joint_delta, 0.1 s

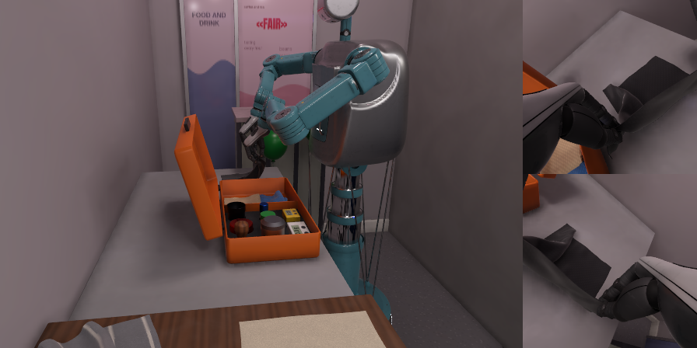R joints 89 61 -118 131 42 -60 89, 352 -221 918, -26 9 -96, 97 0 -26, 0, tips 15 40 126, 21 51 126, 4 48 126. L joints 61 13 -86 111 36 -95 95, 352 -30 919, -26 -9 -96, -97 0 26, 0, tips 14 -39 125, 21 -50 125, 4 -49 126. Torso joints 376. Base. Camera 543 1402 1340, -13 -94 -31, -99 14 0

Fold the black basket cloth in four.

R508471503452560517465500t502515495i499491497m501495497 L509503509461538528473500t503485495i499508496m501505497
